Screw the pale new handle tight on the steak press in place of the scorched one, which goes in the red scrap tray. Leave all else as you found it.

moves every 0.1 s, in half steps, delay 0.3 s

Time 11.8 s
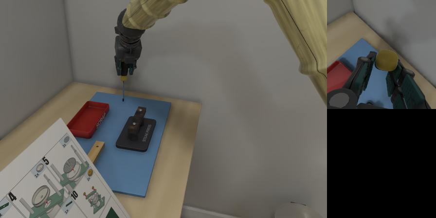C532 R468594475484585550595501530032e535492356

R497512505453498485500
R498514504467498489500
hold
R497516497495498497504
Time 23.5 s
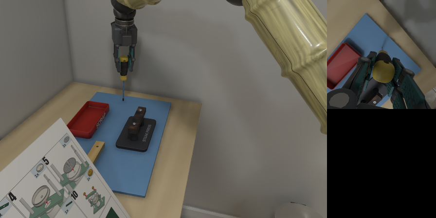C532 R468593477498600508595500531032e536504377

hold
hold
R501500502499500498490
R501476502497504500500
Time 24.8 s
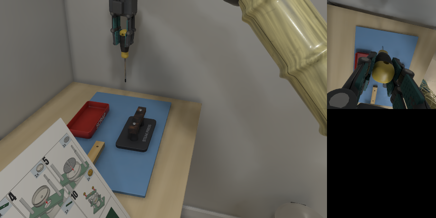C532 R468568475500600500596500472031e535502372

R544506411499566498500
R541506419499560498500
R536508434499552498500
R521512463497536497500
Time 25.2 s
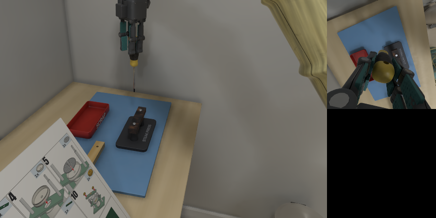C532 R478568453499600500562501422031e533491347

R508516488497520497500
R500514500499508498500
R500508500
hold
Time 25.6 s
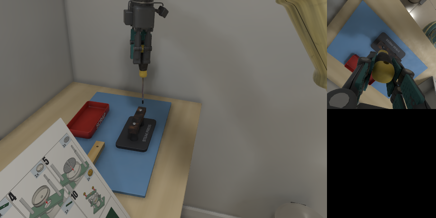C532 R485569440499600500530501405031e530488330

hold
hold
hold
hold
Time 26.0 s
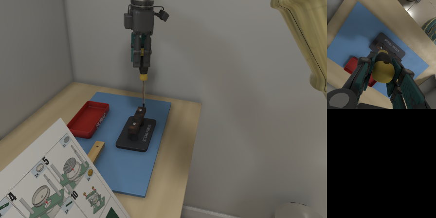C532 R486571439500600500525500403031e529489330

R493500492500460500500
R487504488501420502500
R494508487501406502500
R504512489501412502500
R505514493500444500500
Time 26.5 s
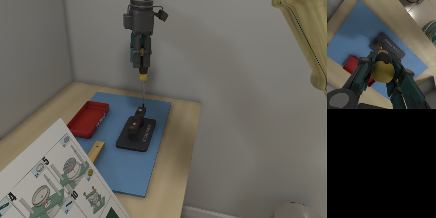C532 R485571439500600500528500404031e531488331

R503512497500480500500
R499510498
R499510498
hold
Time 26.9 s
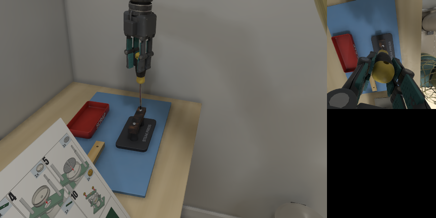C532 R485574437500600500582500442031e540482335

hold
R504510499498456501500e523490517
R510510496500410500500e553474536
R516510500498392501500e572468552
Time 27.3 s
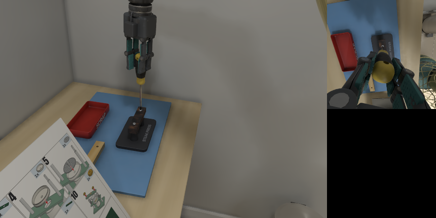C532 R485574436500600501583500444031e540482335

R514508501498392501500
R511506504498390501500
R510506505498390501500
R509506508498390501500
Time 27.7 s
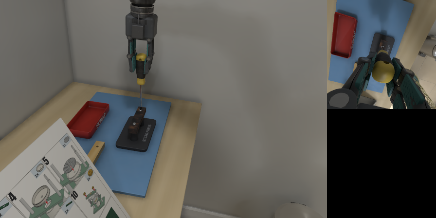C532 R487575436500600501600500494031e549478341

R509506508498390501500
R507506508498392501500
R504506510498392501500
R502506511496390501500
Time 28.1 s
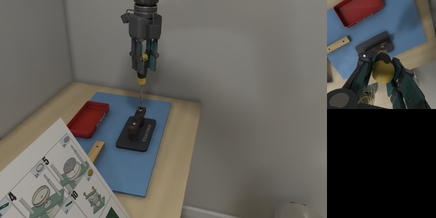C532 R489575437501600501572499569031e565474354

R501506513496390501500
R498506513497392500500
R495504510498390501500
R492504509498390501500
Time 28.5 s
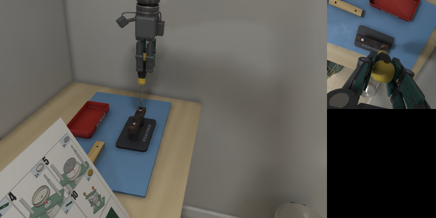C532 R490575439500600501499499600031e580476370

R492504509498392501500
R490504506500392503500
R489504502500392503500
R489502502500392503500
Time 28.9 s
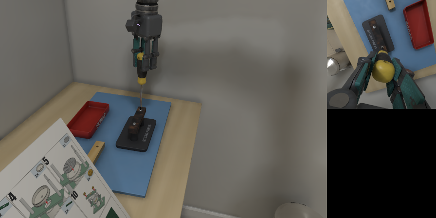C532 R489575442501600500426500567031e591483387

R489498499500398503500
R493486498500436503500
R499474498500486503500
R506478498500546503500
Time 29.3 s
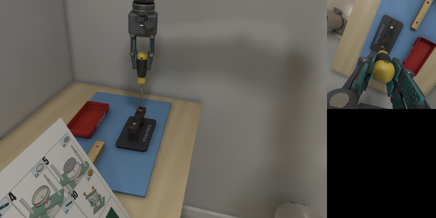C532 R487575443501600500400501492031e596492400

R510492499500592500500
R511500498499612498500
R512500495499616498500
R512498492500616497500
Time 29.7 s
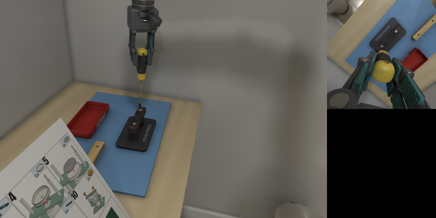C532 R487572443500600500402500479031e598493401

R509498489500618497500
R505498488499616498500
R505498488500616500500
R504500486500616497500
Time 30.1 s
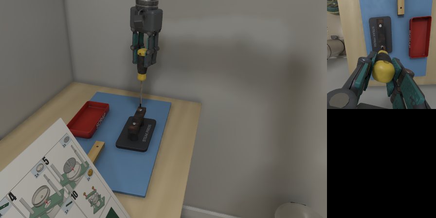C532 R489572442500600500420500560031e593484388

R501500486500616497500
R495500486499616498500
R495498488499616498500
R492498491499614498500
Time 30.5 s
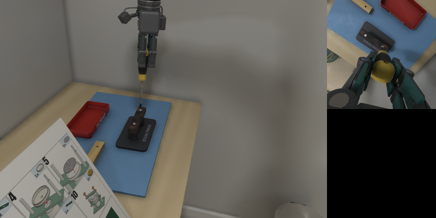C532 R491572440499600500485500599031e582476371

R489500491500616497500
R489502494500616497500
R487500498502616499500
R487498501502616499500
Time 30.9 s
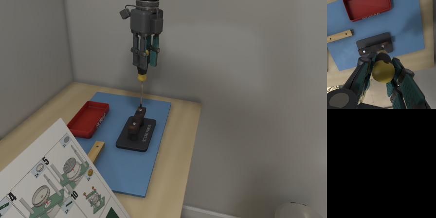C532 R489572437500600499574501567031e566473354

R489498502500614500500
R488500505500616500500
R491500508500616500500
R491502511499616498500
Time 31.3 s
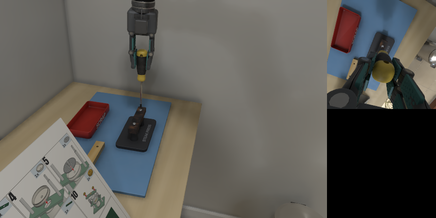C532 R487572436500600500599500485031e549478340

R494500511499608498500
R497500508502568499500
R501500502502524499500
hold
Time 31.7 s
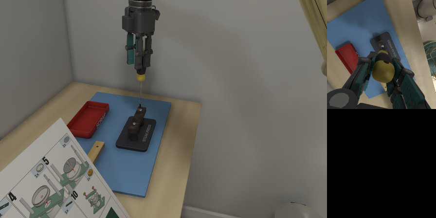C532 R484572438500600500552500415031e533486332

hold
hold
hold
hold
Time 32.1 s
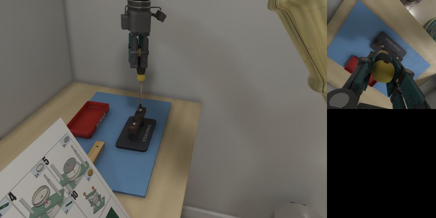C532 R484572439500600500524500403031e528490330

R500500500
hold
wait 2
R503506500
R503514500
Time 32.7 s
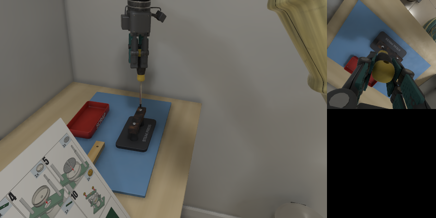C532 R484572439500600500524500403031e528490330

R503516500
R502512499500494500500
R502508493501452502500
R502508490500408500500e547468520
R505508490498386501500e560462532
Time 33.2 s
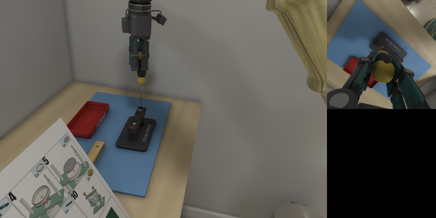C532 R484574439500600500524500403031e528490331

R508508491498382501500
R509508489498382501500
R509508492497382500500
R511508498497382500500
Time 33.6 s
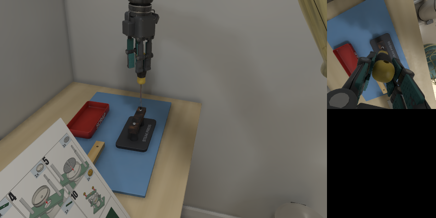C532 R485575438500600501572501431031e536484334

R513508499497382500500
R513508502497380500500
R511508506497382500500
R509508508496382501500
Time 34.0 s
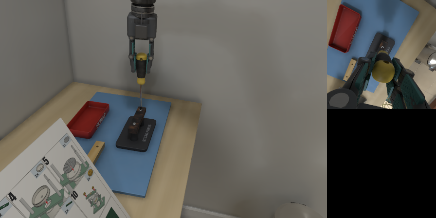C532 R487575436500600502599499512031e553476344

R508508509497382503500
R504506510498382501500
R501506513498382501500
R498506513497382500500
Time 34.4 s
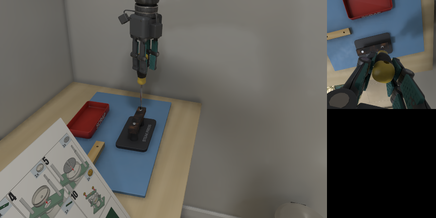C532 R490575438501600501554499584031e570474359

R498506513498382501500
R494506511498382501500
R489506509498382501500
R488506508500382500500
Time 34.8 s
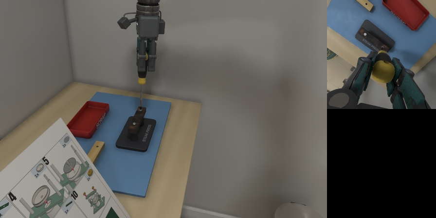C532 R490575440500600501470499595031e585478377

R488504505501382502500
R487504501500382503500
R487500501500390503500
R493488501500430503500
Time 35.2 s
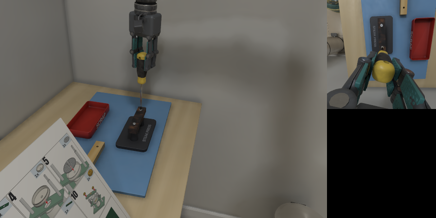C532 R488575442501600500407501538031e594487393

R499476498501482504500
R506478498500544503500
R510488496500592500500
R510498496499612498500
